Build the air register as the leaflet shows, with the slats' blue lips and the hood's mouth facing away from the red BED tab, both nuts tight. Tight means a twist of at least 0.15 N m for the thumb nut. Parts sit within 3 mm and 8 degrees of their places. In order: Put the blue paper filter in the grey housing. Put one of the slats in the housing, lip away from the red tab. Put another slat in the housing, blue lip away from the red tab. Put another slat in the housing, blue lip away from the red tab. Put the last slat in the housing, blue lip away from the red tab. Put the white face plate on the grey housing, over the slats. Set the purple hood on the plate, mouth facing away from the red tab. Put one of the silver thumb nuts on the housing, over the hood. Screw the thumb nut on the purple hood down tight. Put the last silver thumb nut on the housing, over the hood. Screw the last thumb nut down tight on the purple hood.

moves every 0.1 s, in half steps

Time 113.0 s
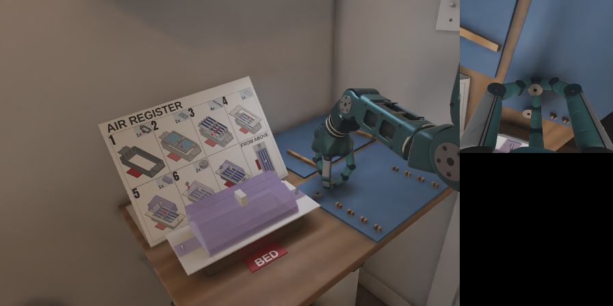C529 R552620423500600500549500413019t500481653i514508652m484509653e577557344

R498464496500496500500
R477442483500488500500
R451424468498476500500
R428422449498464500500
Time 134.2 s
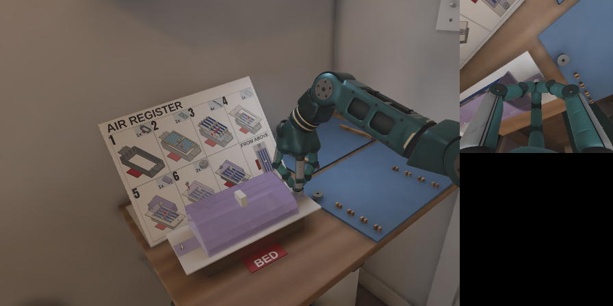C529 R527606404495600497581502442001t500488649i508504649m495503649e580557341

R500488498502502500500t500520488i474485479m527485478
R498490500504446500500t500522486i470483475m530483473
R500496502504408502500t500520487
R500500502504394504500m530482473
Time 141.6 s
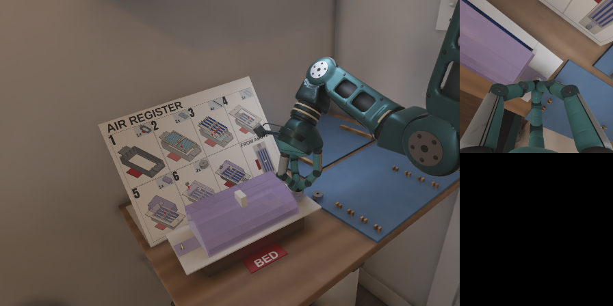C529 R527605403495600498584505555000t500489650i508504650m495503650e572557355

Rt500524484i471483472m530483471
Rt500516490i477487481m524486479
Rt500509494i485491488m517490487
Rt500502498i493496495m509495494
Rt500496501i501500500m501499499
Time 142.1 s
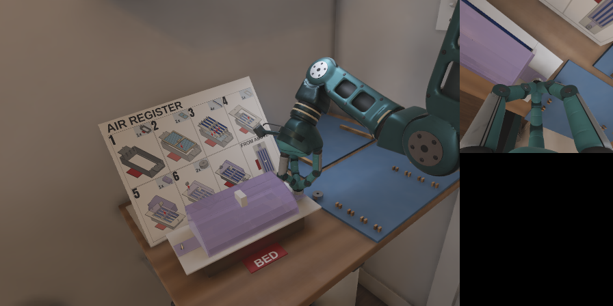C529 R527605403495600498584505555000t500492649i507504649m495503650e572557355

Rt500495502i503502501m498501501
hold
Rt500502499i496497497m505497496
Rt500514492i481489486m519489485
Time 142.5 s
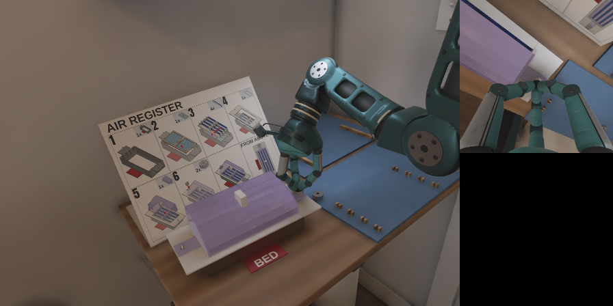C529 R527605403495600498584505555003t500488650i509505650m494503650e572557355

R502498498t500524484i471483474m529483472
R502496498t500520487i474485477m526485476
R502496500500498500500t500512493i482490486m520489484
R502500500t500505497i489494493m512493491
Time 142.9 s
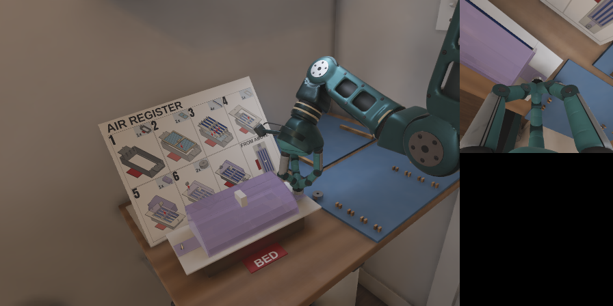C529 R528604403495600498583505555000t500493648i506503648m495503648e573557355

R500510500t500499500i497498498m505497497
R500520500500504500500t500494502i504502502m498501501
R500516500498540498500m498501501
R500510500496586496500t500499500i497499499m504498499
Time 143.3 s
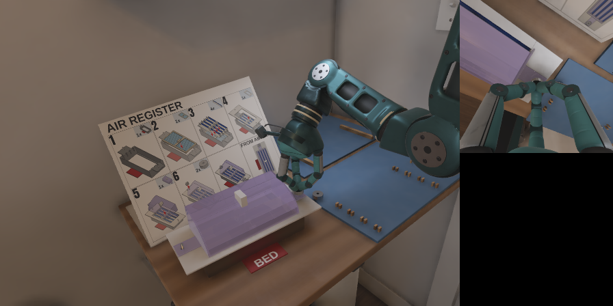C529 R528606403495600498589505545000t500490649i508505648m495503648e573557353

R500512500494608496500t500510495i483490490m517490489
R498512498494612496500t500520488i472484478m528484477
R498510496494610496500t500522486i471483475m529483474
R498510496494604498500t500520487i471483476m530483475
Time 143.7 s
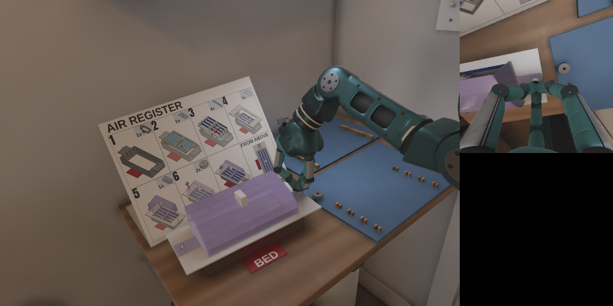C529 R528606403496600497594503467000t500493648i506503648m496502648e579557342

R498510498498572500500
R500510498500532500500t500520487
Ri470483475m530482474
hold
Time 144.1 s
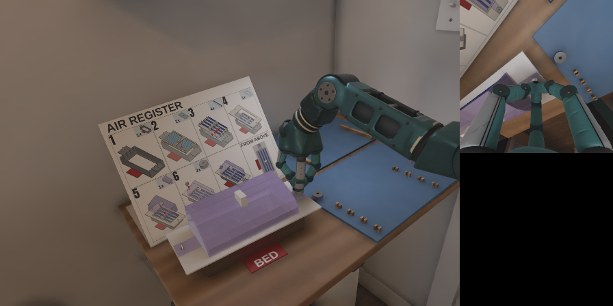C529 R528606403495600498579503438000t500493648i506503649m496502649e581557339

Rm531482473
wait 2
Rt500521487i469482474m532482473
Rt500520487i470483474m531482473
R498512498t500520486i471483474m530483472
Rt500519486
Rt500516488i475485477m527485476
Rt500510492i481489485m520488484
Rt500504496i489493492m513493491
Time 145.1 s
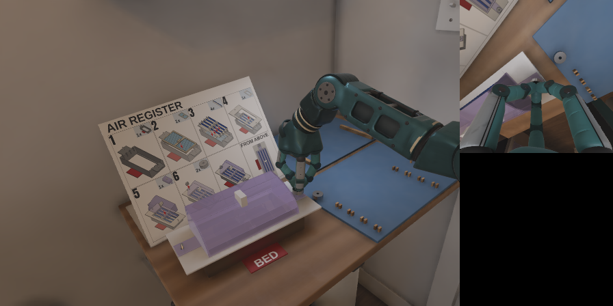C529 R528606403495600499579503438000t500492648i506503649m496502649e581557340

Rt500497500i497498498m504497498
Rt500493502i502501501m499501501
Ri502501501m498501501
Ri502501501
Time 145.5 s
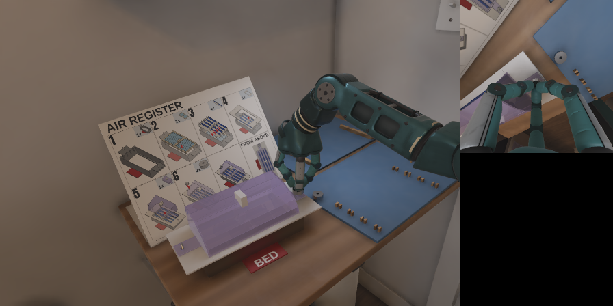C529 R527606403495600499579503438002t500486650i507504649m496503649e581557340

Rt500511495i489494493m511494492
Rt500522488i478488481m522487480
Rt500525485i474485475m526485474
R502504496i474485476m527485475
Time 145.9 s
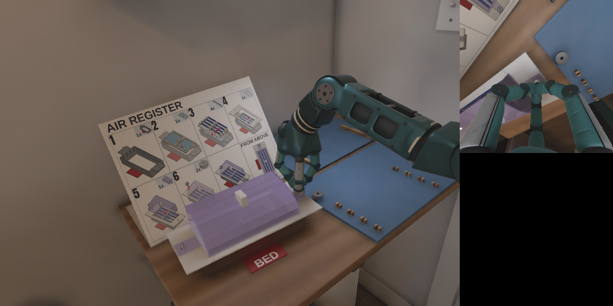C529 R527606404495600498579503438000t500492648i506504647m496502647e581557340

R504492496t500520487i473485477m527484476
R504488498500478500500i473484478m528484476
R502492500502438500500
R500498500504408502500t500520487i472484477m530483475
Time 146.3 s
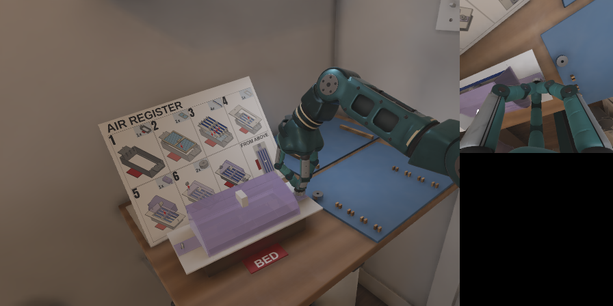C529 R528605403496600498593503465000t500493648i506503648m496502648e580557341

R498500502504394502500i471483476
R498500504506388502500m530482474
R500498504504388504500m531482473
R500502502502406504500t500521486i470483474m531482472
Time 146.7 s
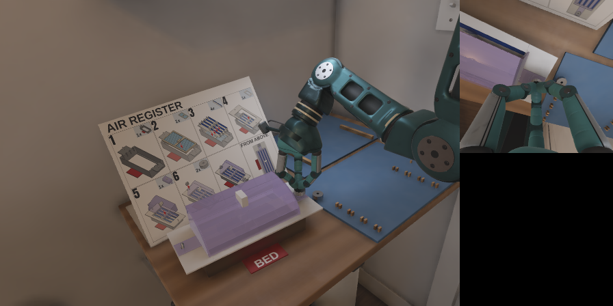C529 R528604403495600498590505544000t500492649i506503649m496502650e574557351

R500504500502452502500t500517489i475485479m527485477
R500502500t500511494i481489487m520488485
R500500500500500498500t500504497i489494493m513493492
R500500500t500498500i497498498m504497497
